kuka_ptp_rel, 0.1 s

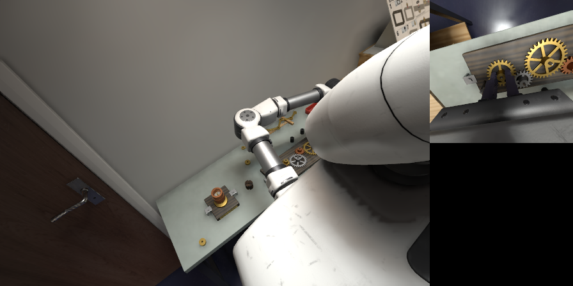R joints 11 101 93 100 79 85 75, 491 -450 47, 0 0 -100, 8 100 0, 17. Torso joints 507. Base. Camera 148 202 746, 68 -26 -68, -56 -79 -26

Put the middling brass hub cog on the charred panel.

PTP_REL {A1 0.01, A2 -0.13, A3 0.15, A4 0.05, A5 0.16, A6 -0.14, A7 -0.04}
GRIP(0.0)
